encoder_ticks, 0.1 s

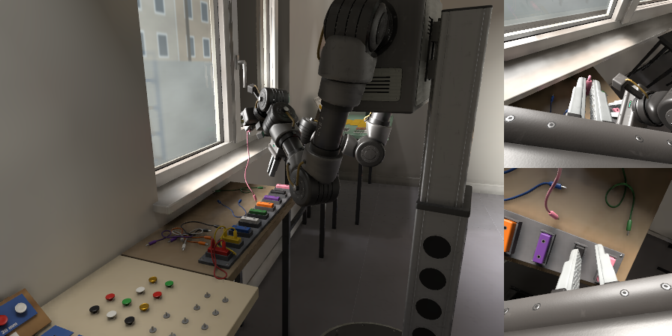R joints 7 0 -19 108 5 -96 -30, 489 -139 846, 30 8 -95, 67 -73 15, 22. L joints 11 -4 -32 124 -8 -75 9, 510 -22 1038, 72 -47 -51, -55 -84 0, 8. Torso joints 830. Base. Camera -154 1007 1235, 52 -81 -27, -85 -53 -2
2130,2042,1835,3272,2102,951,1711,22,2168,2008,1683,3457,1961,1195,2151,8,830,0,0,2048

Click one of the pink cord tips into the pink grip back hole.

2128,2029,1849,3269,2061,950,1626,22,2140,1975,1748,3456,1925,1154,2125,0,830,0,0,2048
